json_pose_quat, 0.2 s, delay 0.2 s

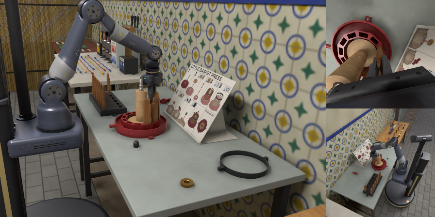R 523 13 136, 0 0 -100, 87 49 0, 13. Base. Camera -16 -1335 587, 38 86 -33, 92 -40 3
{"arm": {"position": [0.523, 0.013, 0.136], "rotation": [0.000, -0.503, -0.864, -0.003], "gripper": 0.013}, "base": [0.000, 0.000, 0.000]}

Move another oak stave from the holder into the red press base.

{"arm": {"position": [0.523, 0.013, 0.135], "rotation": [0.000, -0.503, -0.864, -0.004], "gripper": 0.032}}
